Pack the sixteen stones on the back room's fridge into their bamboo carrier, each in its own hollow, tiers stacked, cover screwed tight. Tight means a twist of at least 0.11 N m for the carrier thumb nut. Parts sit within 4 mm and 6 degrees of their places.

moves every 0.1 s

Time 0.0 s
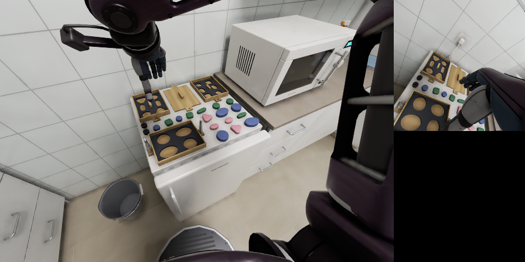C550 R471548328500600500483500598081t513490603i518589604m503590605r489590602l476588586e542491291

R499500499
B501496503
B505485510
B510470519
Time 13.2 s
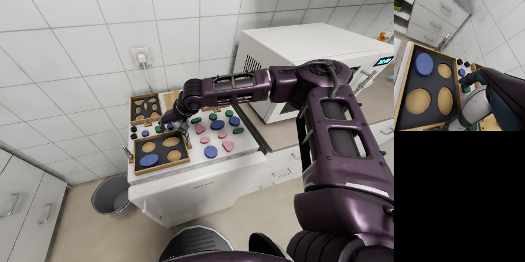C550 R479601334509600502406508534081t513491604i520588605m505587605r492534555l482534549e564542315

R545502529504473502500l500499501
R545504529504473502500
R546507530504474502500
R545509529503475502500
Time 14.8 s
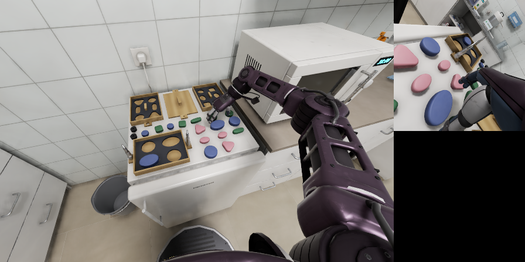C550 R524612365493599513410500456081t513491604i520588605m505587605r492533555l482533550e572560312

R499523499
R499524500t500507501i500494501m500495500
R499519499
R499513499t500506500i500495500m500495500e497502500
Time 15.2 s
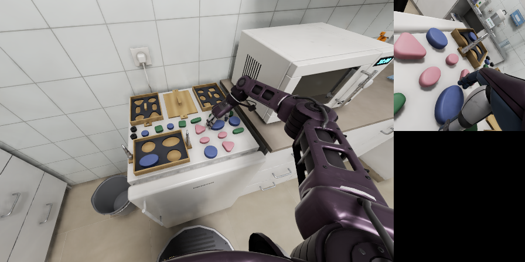C550 R524621365493599513410500456074t513496605i520583606m505584605r492533555l482533550e570565312

Rt500504500i500496500m500495500e499498500
R499501499t500499500i500496500m500495500
Ri500501500m500495500
Rt500505501i500499500m500499500
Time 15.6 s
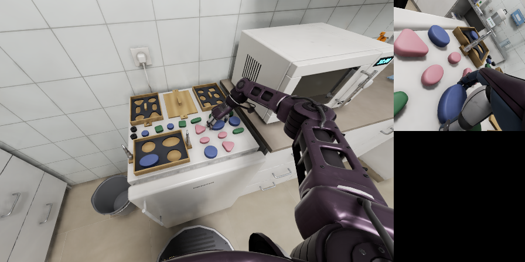C550 R524623365493599513410500456071t513497605i520581605m505579605r492533555l482533550e569564312

Rt500514501i500496501m500498500r500501498l500500499
Rt500518501i499492501m500494500r500500497l501500498
Rm500492500
Ri499492501m500491500r500500498l501500498
Rr500500498l501500498
Rr500500498
Rr500500498l500500498
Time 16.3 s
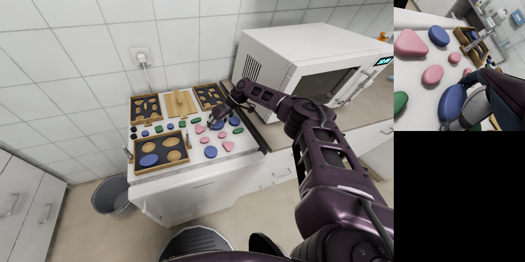C550 R524623365493599513410500456067t512500605i520580606m505579605r492534551l483533546e569564312

R499499499
Rt501515500r500500498l500500498
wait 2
R497488498501501500500
R492478496r500501499l500501499
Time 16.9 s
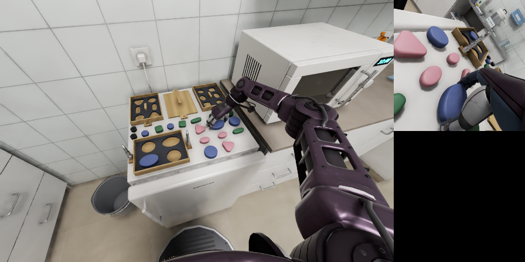C550 R524621365493599514410500457067t513500605i520580606m505579605r492533549l482533544e570564312

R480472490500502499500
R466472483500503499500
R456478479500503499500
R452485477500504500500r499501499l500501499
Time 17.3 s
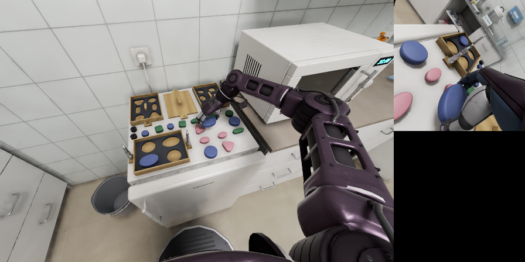C550 R510611358495599514408501460067t513500605i520580606m505579605r492534548l482534544e572559312

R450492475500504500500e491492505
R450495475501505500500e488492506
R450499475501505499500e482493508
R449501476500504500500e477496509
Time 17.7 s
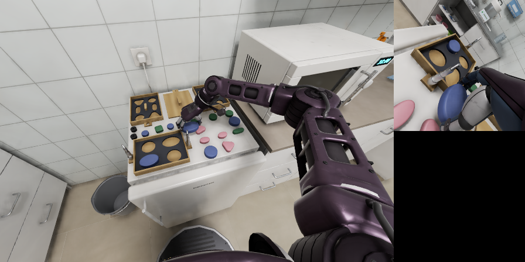C550 R493610350497599515406503466067t513500605i520580606m505579605r491535547l482535543e567556314

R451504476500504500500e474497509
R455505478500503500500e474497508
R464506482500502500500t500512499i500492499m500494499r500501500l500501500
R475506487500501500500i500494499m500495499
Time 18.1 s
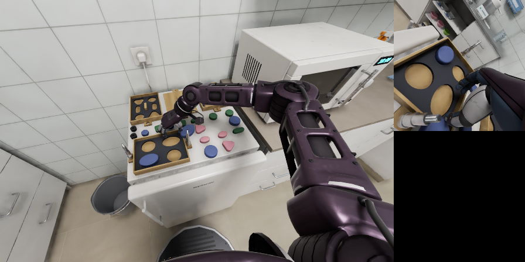C550 R474611341499599515405503470042t513516605i519570606m505570605r491535547l482535543e556554318

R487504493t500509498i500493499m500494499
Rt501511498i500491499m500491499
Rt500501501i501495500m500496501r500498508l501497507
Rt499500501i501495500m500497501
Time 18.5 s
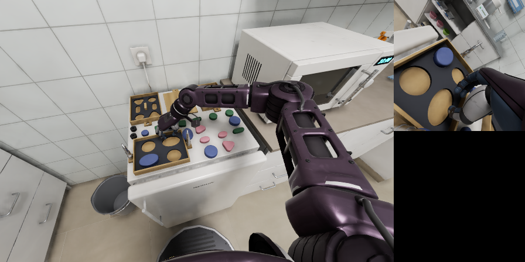C550 R472612340498599515405503470026t513523604i520562605m505563605r491534551l482533546e554554318

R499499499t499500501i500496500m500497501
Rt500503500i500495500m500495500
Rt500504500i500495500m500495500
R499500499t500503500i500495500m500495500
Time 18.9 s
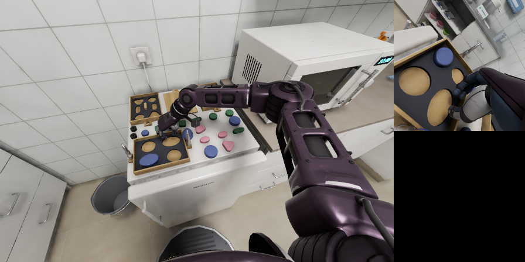C550 R472612340498599515405503470019t513525604i520556605m505558605r491534555l482532550e554554318

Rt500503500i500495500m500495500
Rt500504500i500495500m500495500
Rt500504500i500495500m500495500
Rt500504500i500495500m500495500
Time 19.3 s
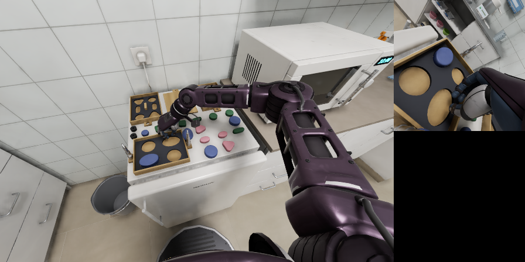C550 R472612340498599515405503470009t513529604i520550605m505551605r491534555l482532550e554554318

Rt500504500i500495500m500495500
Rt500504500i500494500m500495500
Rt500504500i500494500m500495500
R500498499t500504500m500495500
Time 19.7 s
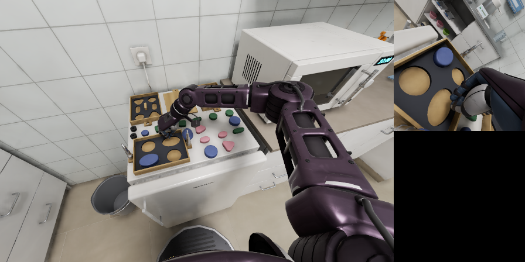C550 R472612340498599515405503470000t513533605i520545606m505546605r491534555l482532550e554554318

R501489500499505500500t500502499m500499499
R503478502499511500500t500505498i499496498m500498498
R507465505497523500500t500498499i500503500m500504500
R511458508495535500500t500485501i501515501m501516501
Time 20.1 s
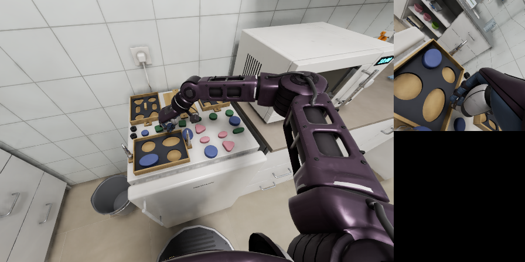C550 R474602342501599512400502492000t513534604i520544605m505546605r491534555l482532550e557548317

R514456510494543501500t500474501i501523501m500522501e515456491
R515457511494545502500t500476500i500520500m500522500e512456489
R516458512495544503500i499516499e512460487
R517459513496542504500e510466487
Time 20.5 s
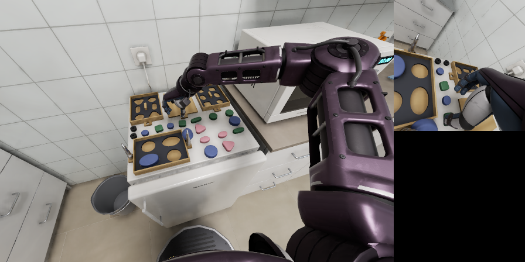C550 R481585347503600503413501550047t513509604i520568606m505570605r491534555l482532550e562531313

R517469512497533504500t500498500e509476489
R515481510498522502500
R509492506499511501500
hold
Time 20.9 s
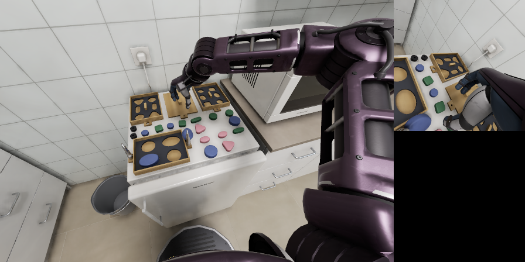C550 R486578350500600500430499572050t513508604i520571606m505571605r491534555l482532550e565525310

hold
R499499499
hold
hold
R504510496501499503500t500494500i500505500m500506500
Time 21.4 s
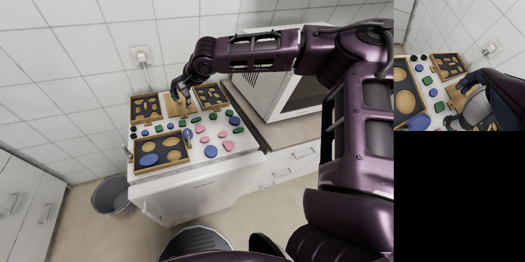C550 R486578351499600501430499572050t513508604i520571606m505571605r491534555l482532550e565525310

R510522494502499508500
R515537492505499517500
R516548491507498524500i500502500m500501500
R515553490507497527500
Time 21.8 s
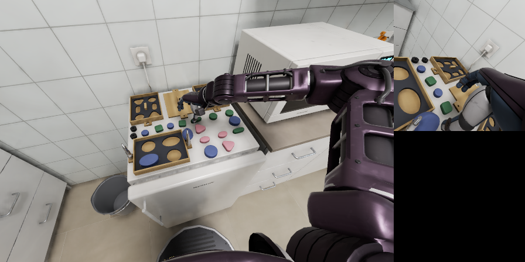C550 R491594348475597507432477569061t513502604i520576606m505576605r491534555l482532550e578538308

R514552491507497526500
R512542492506498519500
R509530494504499511500
R504515497502500505500
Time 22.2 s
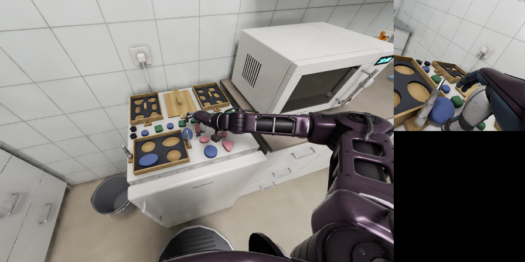C550 R495609346453588512437457565061t513502604i520576606m505576605r491534555l482532550e589562300

hold
hold
R499500499
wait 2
R496506501
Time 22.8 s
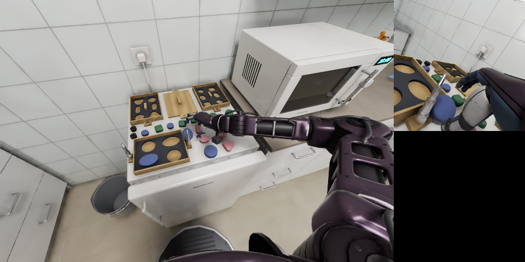C550 R495610346452587513438457565061t513502604i520576606m505576605r491534555l482532550e590565299

R492514502
R488519503500499500500
R488519503t500505500i500497500m500495500
R490515502
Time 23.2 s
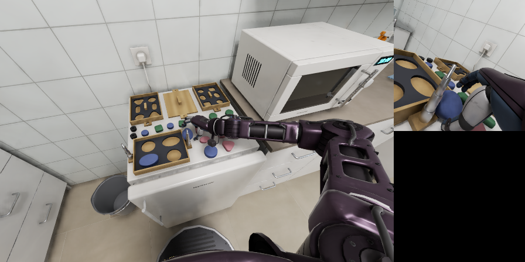C550 R492615347452587512437457565061t513502604i520576606m505576605r491534555l482532550e586570301

R494510500501500499500t500505500i500496500m500495500
R497504500t500505500i500496500m500495500
R498501499501500500500t500505500i500496500m500495500
Rt500501500i500496500m500501500
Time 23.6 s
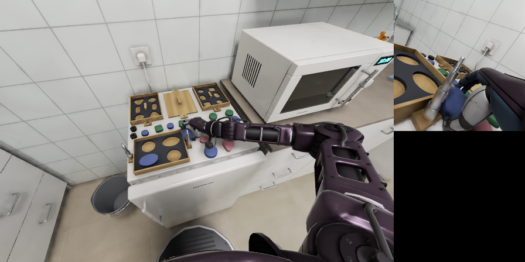C550 R490619347453587513437457565050t513508604i520571606m505570605r491534555l482532550e584572301

Rt500499500i500496500m500501500
Ri500496500
Ri500495500
Rt500504500i500499500m500498500
Rt501511499i499496499m500495499r500500499l500501499
Rt501516499i499494499m500493499r500500497l501500498
Rt501516499i499492499m500493499
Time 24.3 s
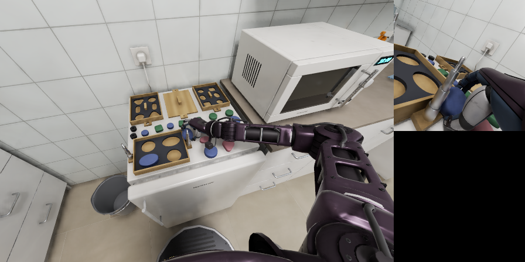C550 R490619347453587513437456564047t512509604i520567605m505570605r491534554l482533549e584573301

Rt501516498i499491499m500492499l501500498
Rr500500498l500500498
Rr500500498l500500498
Rr500500498l500500498
hold
Rr500501498l500501498
R500498500
R501492501
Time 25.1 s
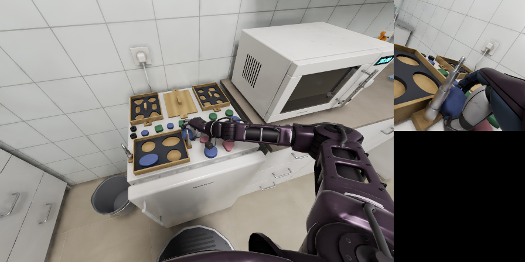C550 R490619347453587513437456564046t512509604i520567605m505569605r492534549l482534544e584573301

R502484504500500499500i500491499r500501498l500501499
R509476507501501494500
R517473511503502488500
R528478514505502480500e504447505
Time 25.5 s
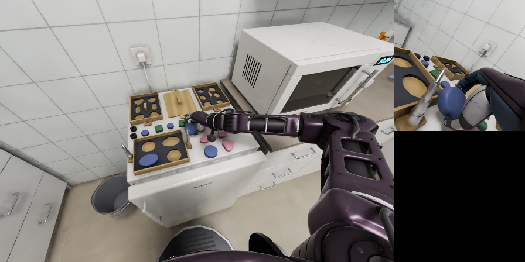C550 R494611350460590515435460565046t512509604i520566605m505569605r492535547l482535543e586562303

R536487516506503473500
R542496518507504467500
R541504517508504465500
R539511516508504467500e489479506
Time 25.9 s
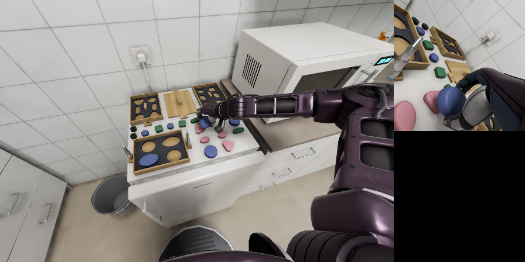C550 R509609357493597524427479565046t512509604i521566605m505569605r492535547l482535543e585546304

R535515515507504472500
R527515512505503481500
R518512507503502488500
R509507503
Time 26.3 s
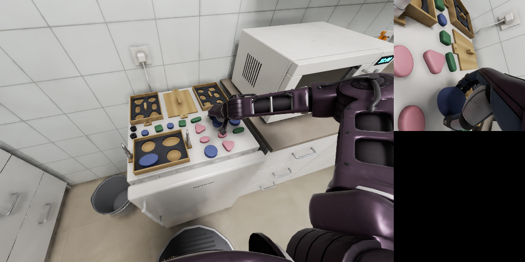C550 R524615363527591531426499568046t512509604i521566605m505569605r492535547l482535543e582543306

Re501505500
R499499499500500499500
hold
hold
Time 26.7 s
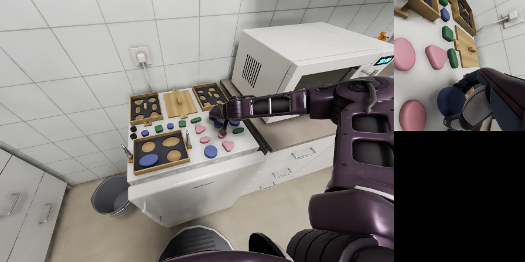C550 R525616363530590531426501568046t512509604i521566605m505569605r492535547l482535543e582545306

R498507499500501500500
R498515500t501512499i499494499m500494499r500501500
R499517500500501500500t500504500i500498500m500498500
R499512499t500499500i500501500m500501500r500499500
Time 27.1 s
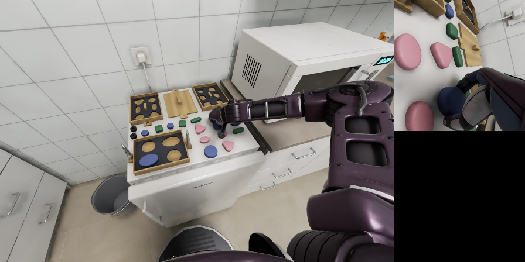C550 R524621364530590531427501568047t513509604i520567605m506569605r492536547l482535543e581548307

R499506498t500497500i500503500m500503500r500499500
R499501499500500500500t500495500i500505500m500505500
Ri500507500m500505500r500500502l500500501
Rt500498500m500502500r500499505l500499504
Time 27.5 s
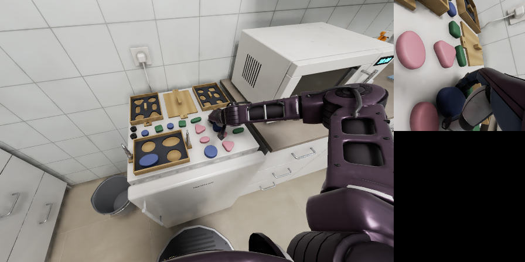C550 R524623364530590531427501569056t513504605i521572605m506574605r492535548l482535543e580549308

Ri499502500
R499494499500501500500l500499502
R499484499499503501500r500500502l500500501
R499477500497512504500t500489500i500512500m500512500r500500502l500500501
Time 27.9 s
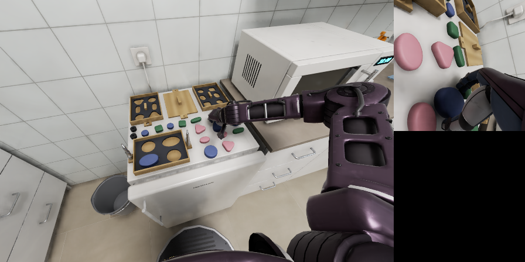C550 R524620364530591530428501570058t513504604i520574605m506574605r492534553l481533547e581548307

R500479501494526509500t500487500i500513500m500513500e494489503
R500484501492538513500i500510499r500500502l501499503
R500487502492543516500
R501488501495544517500l500500501
